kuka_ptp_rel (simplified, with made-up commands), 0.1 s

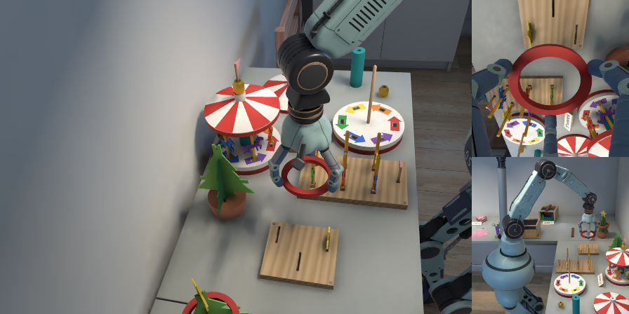R joints -7 23 103 -1 47 57, 472 59 188, -1 1 -100, 64 -77 -1, 98, tips 0 -59 147, 49 29 147, -48 28 147. Torso joints 282. Base. Camera 591 633 832, 2 -71 -71, -99 10 -12

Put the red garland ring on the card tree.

PTP_REL {A1 1.18, A2 1.49, A3 -4.68, A4 0.20, A5 3.18, A6 -1.32}
GRIP(83.9)
